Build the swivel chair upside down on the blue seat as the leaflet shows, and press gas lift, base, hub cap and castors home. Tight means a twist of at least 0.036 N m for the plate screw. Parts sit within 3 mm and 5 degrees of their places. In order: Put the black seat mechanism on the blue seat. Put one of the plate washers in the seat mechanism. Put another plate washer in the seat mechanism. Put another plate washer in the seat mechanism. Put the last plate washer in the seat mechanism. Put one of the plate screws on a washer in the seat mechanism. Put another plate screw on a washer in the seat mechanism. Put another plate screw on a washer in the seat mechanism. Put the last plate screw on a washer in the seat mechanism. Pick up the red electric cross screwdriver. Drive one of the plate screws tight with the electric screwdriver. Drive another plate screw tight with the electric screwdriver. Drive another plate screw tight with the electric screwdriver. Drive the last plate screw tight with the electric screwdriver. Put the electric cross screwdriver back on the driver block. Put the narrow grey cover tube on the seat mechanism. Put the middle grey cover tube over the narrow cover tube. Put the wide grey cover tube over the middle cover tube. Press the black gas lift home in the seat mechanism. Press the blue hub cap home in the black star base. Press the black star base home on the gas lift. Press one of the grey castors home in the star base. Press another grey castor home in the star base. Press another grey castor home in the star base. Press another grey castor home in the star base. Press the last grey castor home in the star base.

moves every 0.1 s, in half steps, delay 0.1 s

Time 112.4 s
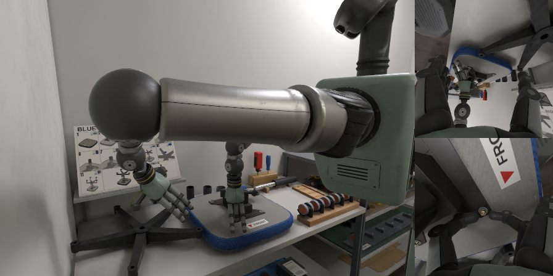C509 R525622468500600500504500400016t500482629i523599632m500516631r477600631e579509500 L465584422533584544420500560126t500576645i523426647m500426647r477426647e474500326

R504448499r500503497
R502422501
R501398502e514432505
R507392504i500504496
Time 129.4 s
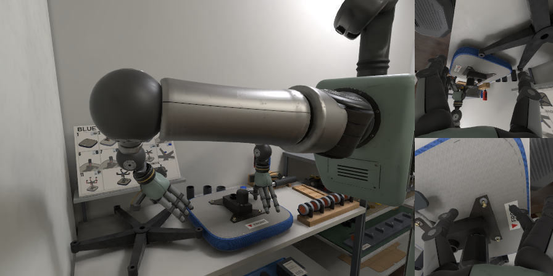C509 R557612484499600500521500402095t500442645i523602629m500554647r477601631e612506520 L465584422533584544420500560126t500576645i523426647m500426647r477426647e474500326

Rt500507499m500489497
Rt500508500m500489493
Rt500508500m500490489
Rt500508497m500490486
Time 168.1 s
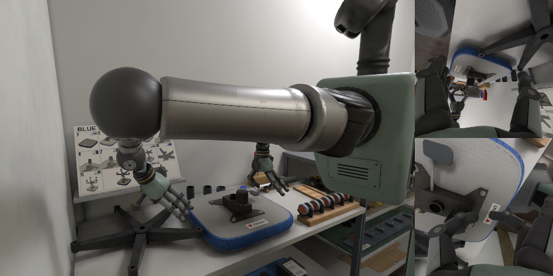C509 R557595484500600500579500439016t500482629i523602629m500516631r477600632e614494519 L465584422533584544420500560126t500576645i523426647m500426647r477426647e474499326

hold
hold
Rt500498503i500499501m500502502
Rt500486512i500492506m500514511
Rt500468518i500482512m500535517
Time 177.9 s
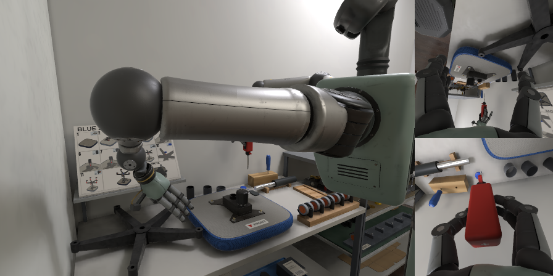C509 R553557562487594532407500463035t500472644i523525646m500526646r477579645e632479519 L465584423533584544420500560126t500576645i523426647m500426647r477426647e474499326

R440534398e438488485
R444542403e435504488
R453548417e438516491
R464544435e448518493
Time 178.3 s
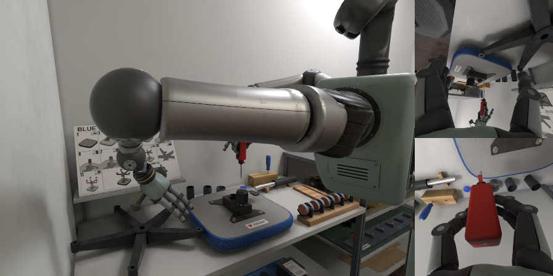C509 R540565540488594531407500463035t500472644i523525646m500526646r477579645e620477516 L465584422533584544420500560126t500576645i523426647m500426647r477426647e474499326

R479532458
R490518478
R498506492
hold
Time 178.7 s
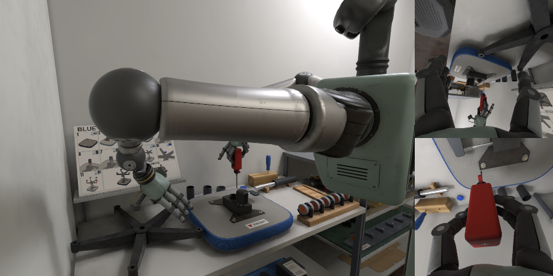C509 R534573530488594531407500463035t500472644i523525646m500526646r477579645e612480515 L465584422533584544420500560126t500576645i523426647m500426647r477426647e474499326

hold
R504496499
hold
R502502499498500501500
R502508499
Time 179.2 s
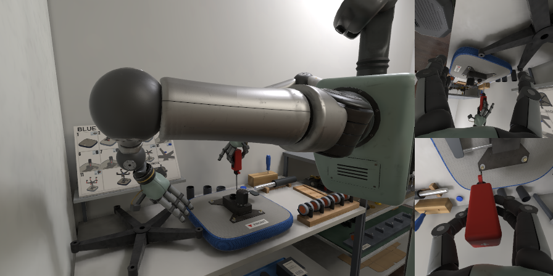C509 R534573530487594531407500463035t500472644i523525646m500526646r477579645e612481515 L465584422533584544420500560126t500576645i523426647m500426647r477426647e474499326

R502514499497500503500
R501516502
R502512501499500502500
R502506499
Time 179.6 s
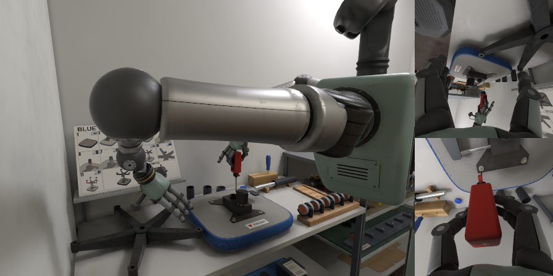C509 R533577530486595529407498463035t500472644i523525646m500526646r477579645e612483516 L465584423533584544420500560126t500576645i523426647m500426647r477426647e474499326

R503502497
R503502497
R502504499
R502506499
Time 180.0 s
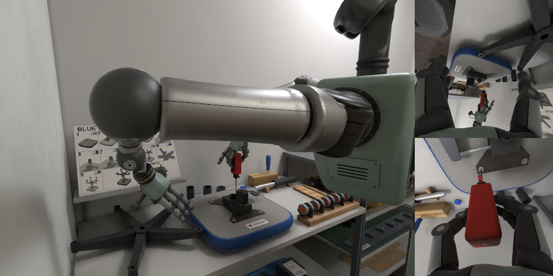C509 R534579530486595529407498463035t500472644i523525646m500526646r477579645e612484516 L465584422533584544420500560126t500576645i523426647m500426647r477426647e474499326

R502506499
R504506499
R504508499
R504510499
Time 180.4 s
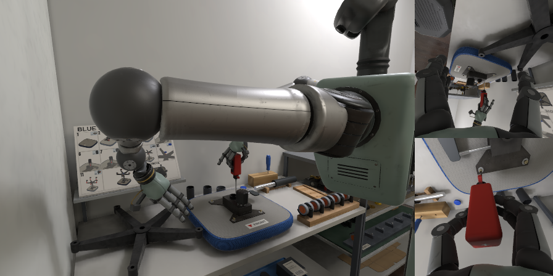C509 R533580530486595529407497463035t500473644i523525646m500526646r477579645e612485516 L465584422533584544420500560126t500576645i523426647m500426647r477426647e474499326

hold
hold
hold
hold
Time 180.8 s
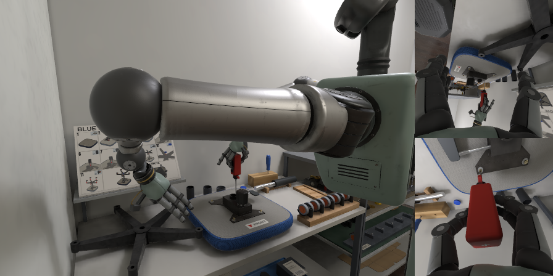C509 R533580530486594529407497463035t500473644i523525646m500526646r477579645e612485516 L465584422533584544420500560126t500576645i523426647m500426647r477426647e474499326

hold
hold
R504510501
hold
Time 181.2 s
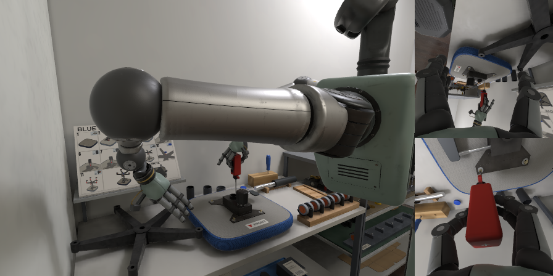C509 R533580530486595529407497463035t500473644i523525646m500526646r477579645e612485516 L465584422533584544420500560126t500576645i523426647m500426647r477426647e474499326

R506510498
hold
hold
hold
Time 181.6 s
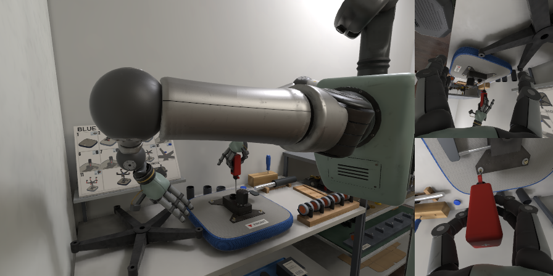C509 R533580530486594529407497463035t500473644i523525646m500526646r477579645e612485516 L465584422533584544420500560126t500576645i523426647m500426647r477426647e474499326

hold
hold
hold
hold
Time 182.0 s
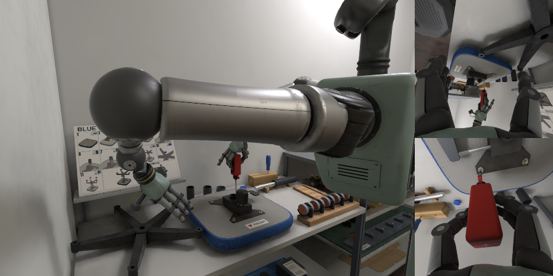C509 R533580530486595529407497463035t500473644i523525646m500526646r477579645e612485516 L465584422533584544420500560126t500576645i523426647m500426647r477426647e474499326

hold
hold
hold
hold
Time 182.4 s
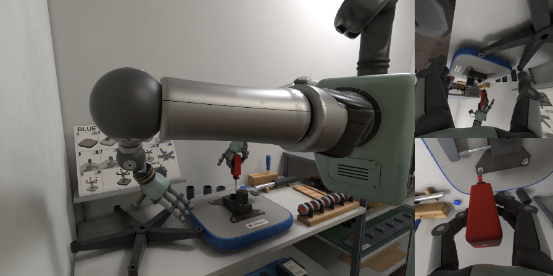C509 R533580530486595529407497463035t500473644i523525646m500526646r477579645e612485516 L465584422533584544420500560126t500576645i523426647m500426647r477426647e474499326

R504510499
hold
hold
hold
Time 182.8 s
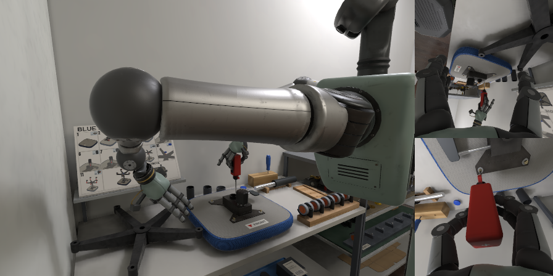C509 R533580530486594529407497463035t500473644i523525646m500526646r477579645e611485516 L465584422533584544420500560126t500576645i523426647m500426647r477426647e474499326

hold
hold
hold
Rt500528489m500474490
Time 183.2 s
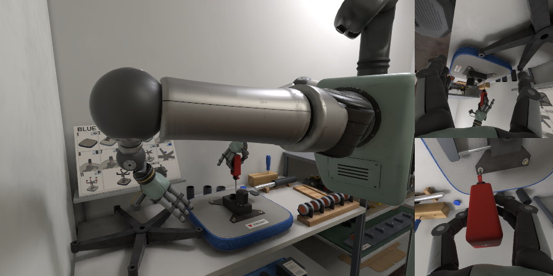C509 R533581530486595529407497463035t500473644i523525646m500526646r477579645e611485516 L465584422533584544420500560126t500576645i523426647m500426647r477426647e474499326

hold
hold
hold
R506508498
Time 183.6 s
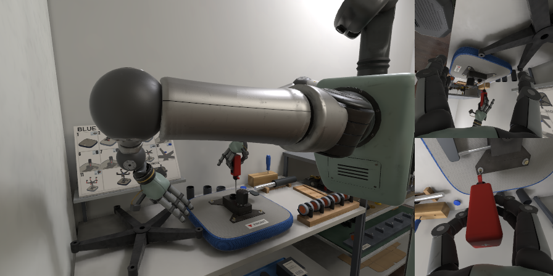C509 R533581530486595529407497463035t500473644i523525646m500526646r477579645e611485516 L465584422533584544420500560126t500576645i523426647m500426647r477426647e474499326

hold
hold
hold
hold
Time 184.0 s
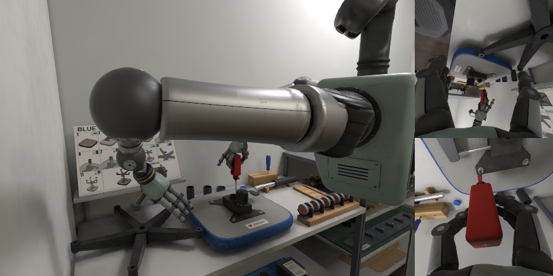C509 R533581530486595529407497463035t500473644i523525646m500526646r477579645e611486516 L465584422533584544420500560126t500576645i523426647m500426647r477426647e474499326

R506508500
hold
hold
R504508499
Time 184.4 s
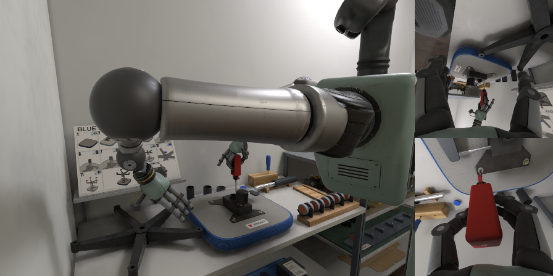C509 R533581530486594529407497463035t500473644i523525646m500526646r477579645e612486516 L465584422533584544420500560126t500576645i523426647m500426647r477426647e474499326

hold
hold
hold
hold
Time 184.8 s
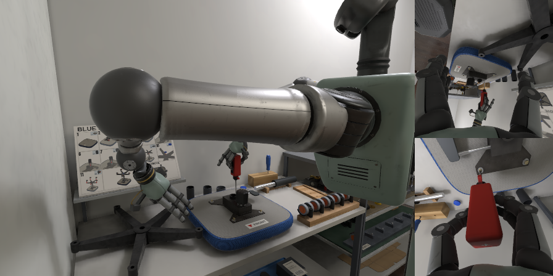C509 R533581530486595529407497463035t500473644i523525646m500526646r477579645e611486516 L465584422533584544420500560126t500576645i523426647m500426647r477426647e474499326

hold
hold
hold
hold
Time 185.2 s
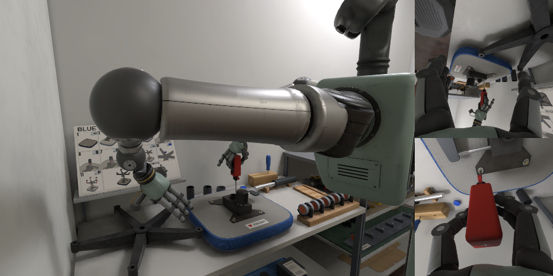C509 R533581530486595529407497463035t500473644i523525646m500526646r477579645e611486516 L465584422533584544420500560126t500576645i523426647m500426647r477426647e474499326

hold
hold
hold
hold
